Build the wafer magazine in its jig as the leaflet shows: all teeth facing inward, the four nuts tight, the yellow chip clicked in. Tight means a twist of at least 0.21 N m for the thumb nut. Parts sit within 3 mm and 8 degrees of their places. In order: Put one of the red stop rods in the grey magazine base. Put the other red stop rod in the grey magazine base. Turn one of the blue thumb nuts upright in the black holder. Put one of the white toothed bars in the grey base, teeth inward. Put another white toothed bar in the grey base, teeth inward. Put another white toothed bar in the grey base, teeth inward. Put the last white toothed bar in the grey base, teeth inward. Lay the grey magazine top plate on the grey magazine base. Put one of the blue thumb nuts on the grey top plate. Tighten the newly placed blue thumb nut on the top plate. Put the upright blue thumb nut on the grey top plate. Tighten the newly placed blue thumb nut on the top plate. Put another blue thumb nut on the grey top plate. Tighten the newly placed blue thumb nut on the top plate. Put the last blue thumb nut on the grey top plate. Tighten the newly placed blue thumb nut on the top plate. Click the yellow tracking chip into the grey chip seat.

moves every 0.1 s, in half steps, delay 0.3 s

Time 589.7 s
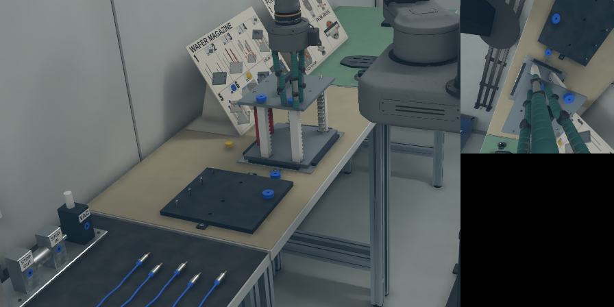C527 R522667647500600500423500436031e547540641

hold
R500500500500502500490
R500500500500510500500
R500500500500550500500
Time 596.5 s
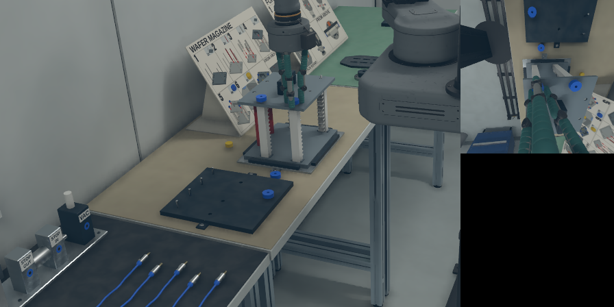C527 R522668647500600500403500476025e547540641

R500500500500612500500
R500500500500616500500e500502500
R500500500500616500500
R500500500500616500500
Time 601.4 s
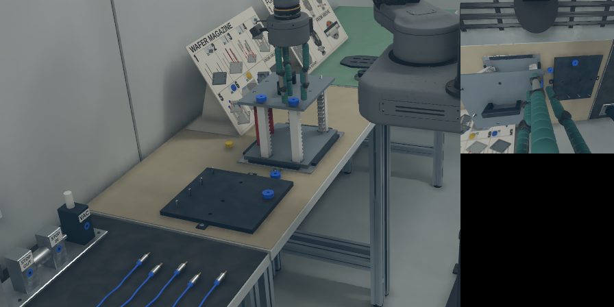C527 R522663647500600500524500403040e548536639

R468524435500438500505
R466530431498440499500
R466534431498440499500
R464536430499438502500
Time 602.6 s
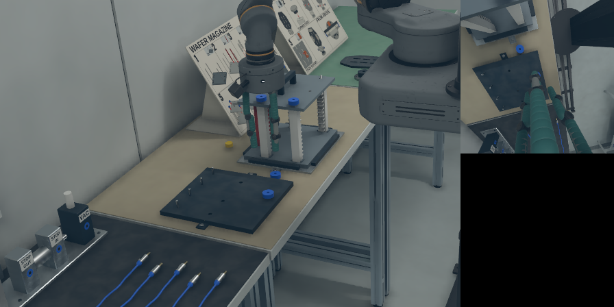C527 R504678610500600501600499506049e522549614

R499568497499450502500
R500552500499464502500
R500532500499480502500
R500514500499492502500
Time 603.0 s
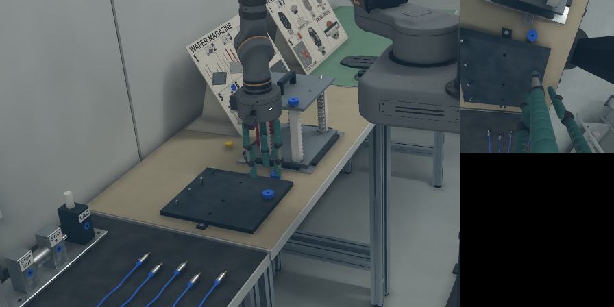C527 R502694606501600501587499549049e512562609

hold
hold
hold
hold
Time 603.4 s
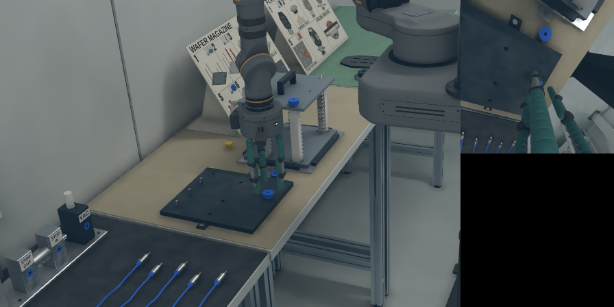C527 R502702606500600500576500565049e509570608

R502512501
R500524500500500500489
R500530500
R500526500
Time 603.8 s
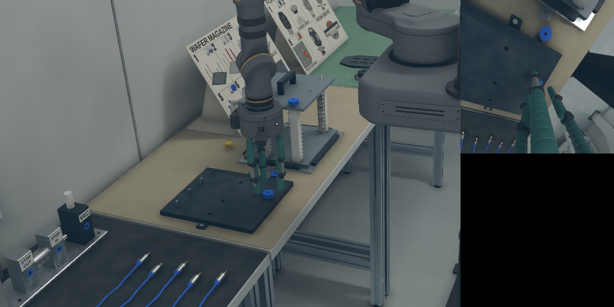C527 R502702606500600500576500564049e509570608

R500516500
Re517508504
hold
R502498501500500500462
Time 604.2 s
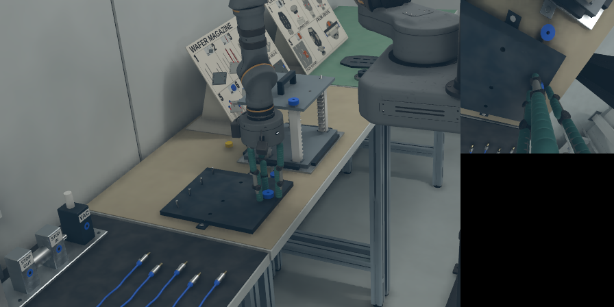C527 R502708606500600500576500565038e508575608

hold
hold
hold
hold
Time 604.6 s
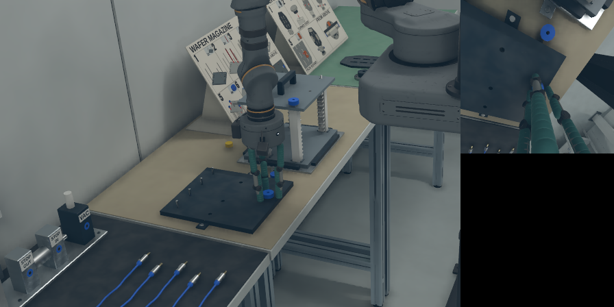C527 R502708606500600500576500564034e509576608

hold
hold
hold
hold
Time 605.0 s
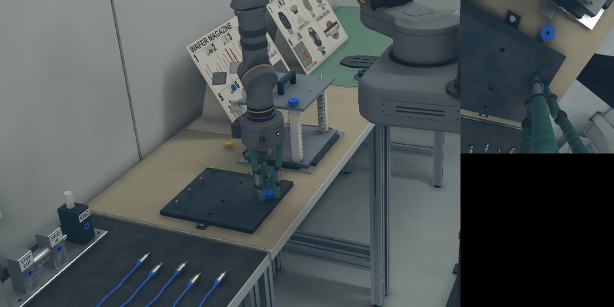C527 R502708606500600500576500564025e509576608

hold
R500494500
R500486500
R500474500
R500466500
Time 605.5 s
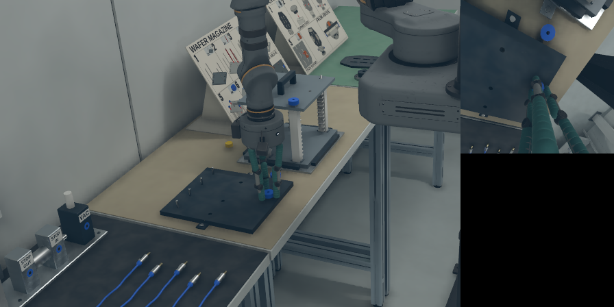C527 R502708606500600500576500564025e509576608

R500470500
R500480500
R500490500
hold
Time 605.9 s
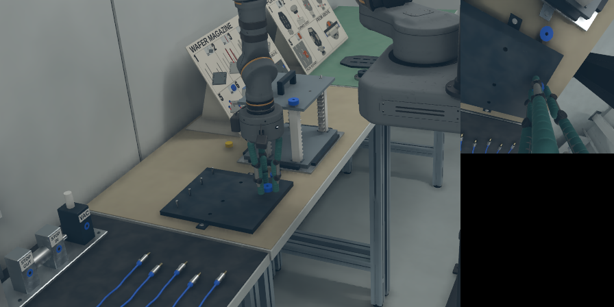C527 R502703606500600500576500564025e510571608

hold
B500499500
B500490500
B500477500
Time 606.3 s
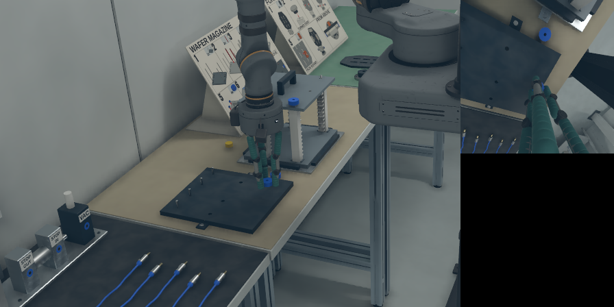C527 R502700606500600500576500564025e510568608

B500468500
B500470499
B500483499
hold
